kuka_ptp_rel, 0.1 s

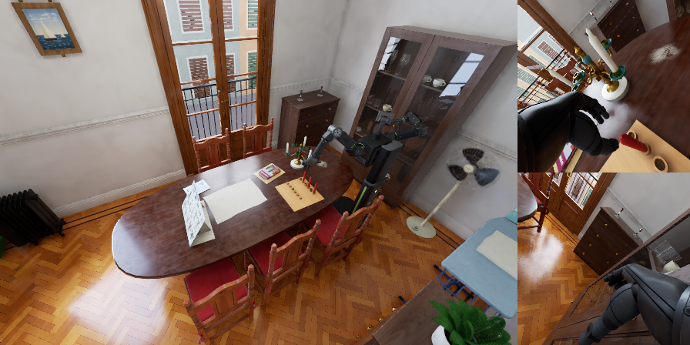R joints 59 134 -67 90 -43 62 133, 215 -644 343, 0 0 -100, 100 0 0, 81, tips 13 -10 103, 18 89 104, 3 90 105, -11 90 102, -24 88 86. L joints 152 36 114 108 -112 -56 -143, 285 543 195, 1 -1 -100, -95 33 -1, 34, tips 13 -17 105, 20 -63 105, 5 -63 106, -8 -33 55, -18 -33 50. Torso joints 705. Base. Camera -796 1778 1497, 63 -41 -66, -52 -85 3

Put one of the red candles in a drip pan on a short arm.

R: PTP_REL {A1 0.04, A2 0.01, A3 -0.07, A4 0.06, A5 -0.02, A6 -0.07, A7 -0.01}
L: PTP_REL {A1 -0.31, A2 0.77, A3 0.46, A4 -0.24, A5 0.29, A6 0.45, A7 -0.53}
